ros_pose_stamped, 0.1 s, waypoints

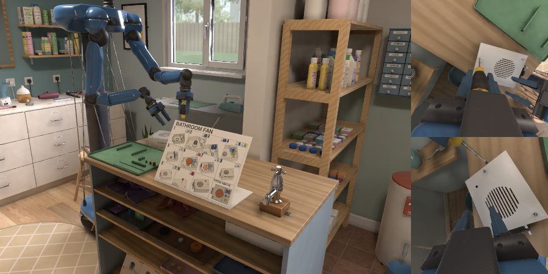R 454 -115 131, 59 11 -80, -30 -89 -34, 45. L 586 -154 210, 0 -22 -98, -100 -2 1, 33. Base. Camera 1184 -1917 639, -24 92 -30, 97 26 2
right_pose: {position: {x: 0.4538, y: -0.1148, z: 0.1306}, orientation: {x: -0.927, y: 0.201, z: -0.294, w: 0.121}}
right_gripper: {position: 0.0454}
left_pose: {position: {x: 0.5858, y: -0.1544, z: 0.2102}, orientation: {x: 0.709, y: -0.697, z: 0.075, w: 0.078}}
left_gripper: {position: 0.0327}
base: {forward: 0.0000, left: 0.0000, turn_left: 0.000}

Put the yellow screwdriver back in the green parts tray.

right_pose: {position: {x: 0.4836, y: -0.1269, z: 0.1461}, orientation: {x: -0.911, y: 0.315, z: -0.203, w: 0.173}}
left_pose: {position: {x: 0.5916, y: -0.1388, z: 0.1911}, orientation: {x: 0.687, y: -0.680, z: 0.180, w: 0.183}}
left_gripper: {position: 0.0000}
base: {forward: 0.0000, left: 0.0002, turn_left: 0.001}
